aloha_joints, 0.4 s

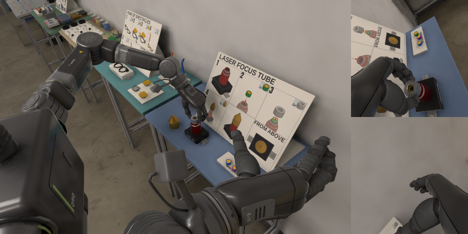R joints 63 62 -22 131 -129 67 -58, 469 -211 472, 59 79 -17, 80 -59 6, 96, tips 15 -12 123, 21 106 124, 4 106 125, -13 107 122, -28 104 102. L joints 108 64 -121 98 116 -41 -34, 476 282 100, -1 0 -100, -59 81 1, 27, tips 16 -26 124, 24 -68 125, 7 -69 125, -10 -41 57, -22 -41 52. Torso joints 325. Base. Camera 298 -415 756, 11 74 -66, 95 -27 -14
[1.882, 1.119, -2.110, 1.715, 2.028, -0.718, -0.598, 0.28, 0.016, -0.026, 0.124, 0.024, -0.068, 0.125, 0.007, -0.069, 0.125, -0.010, -0.041, 0.057, -0.022, -0.041, 0.052, 1.098, 1.079, -0.385, 2.279, -2.253, 1.163, -1.006, 1.00, 0.015, -0.012, 0.123, 0.021, 0.106, 0.124, 0.004, 0.106, 0.125, -0.013, 0.107, 0.122, -0.028, 0.104, 0.102, 0.325, 0.000, 0.000, 0.000]

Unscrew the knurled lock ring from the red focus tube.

[1.930, 1.161, -2.154, 1.926, 1.339, -0.668, 0.445, 0.13, 0.016, -0.039, 0.120, 0.023, -0.061, 0.124, 0.006, -0.061, 0.122, -0.011, -0.043, 0.056, -0.022, -0.042, 0.050, 1.094, 1.080, -0.385, 2.281, -2.255, 1.162, -1.004, 1.00, 0.015, -0.012, 0.123, 0.021, 0.106, 0.124, 0.004, 0.106, 0.125, -0.013, 0.107, 0.122, -0.028, 0.104, 0.102, 0.326, 0.000, 0.000, 0.000]
